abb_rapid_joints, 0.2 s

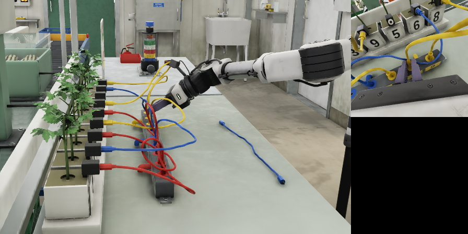R joints -32 89 104 110 153 50 -78, 827 -265 68, 74 -40 -55, -48 -88 0, 11. Torso joints 669. Base. Camera 1233 958 432, -35 -89 -29, -93 36 2
MoveAbsJ [-32.0,89.0,104.1,110.3,153.1,50.4,-78.4], vmax, fine, tool0;
g_MoveTo 11.5;
Set_torso [668.7];
Set_base [0.0,0.0,0.0];

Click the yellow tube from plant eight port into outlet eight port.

MoveAbsJ [-31.8,88.4,104.5,109.8,153.4,50.2,-78.3], vmax, fine, tool0;
g_MoveTo 0.3;
